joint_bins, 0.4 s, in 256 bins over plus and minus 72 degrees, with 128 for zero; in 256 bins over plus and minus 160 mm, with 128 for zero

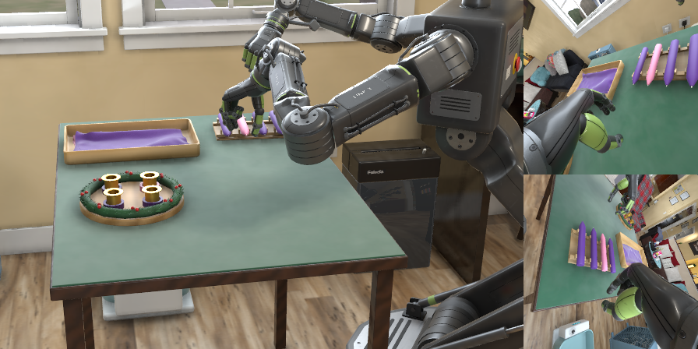R joints 70 28 -48 58 89 -82 -75, 622 -179 100, 25 1 -97, -1 100 1, 5, tips 15 32 124, 16 61 125, 6 44 74, -10 40 66, -22 39 60. L joints 56 52 -53 120 47 -80 48, 489 188 90, 5 -2 -100, -98 18 -5, 46, tips 15 -16 124, 24 -77 125, 7 -77 125, -10 -40 66, -21 -39 60. Torso joints 306. Base. Camera -323 1849 720, 39 -84 -38, -91 -42 1

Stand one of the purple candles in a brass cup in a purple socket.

128 128 128 127 128 128 128 14 128 128 128 128 128 128 128 128 128 128 128 128 128 128 128 128 128 128 128 128 128 128 123 128 128 128 128 128 128 128 128 128 128 128 128 128 128 128 128 64 154 110
